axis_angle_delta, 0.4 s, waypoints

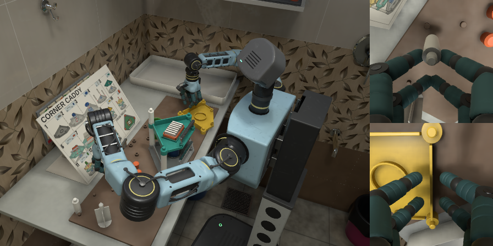R 438 -229 65, -1 0 -100, 96 -29 -1, 20, tips 19 -18 131, 19 18 131, -19 18 131, -19 -18 131. L 447 338 102, 1 0 -100, -64 -77 0, 14, tips 19 16 130, 19 -15 130, -19 -5 128, -19 5 128. Base. Camera -134 835 904, 38 -68 -63, -85 -52 4

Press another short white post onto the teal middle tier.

right position: 0.0 0.0 0.0; rotation: 0.09 -0.05 -0.99 0.7; gripper: 2.0; thumb: 0.0 0.0 0.0; index: 0.0 0.0 0.1; middle: 0.0 0.0 0.0; ring: 0.0 0.0 0.0
left position: -7.5 -6.9 8.0; rotation: -0.16 0.97 0.17 0.2; gripper: 0.0; thumb: 0.0 -2.2 -1.1; index: 0.0 3.3 -2.0; middle: 0.0 2.6 -1.8; ring: 0.0 -2.6 -1.8
base: 0.0 0.0 0.0
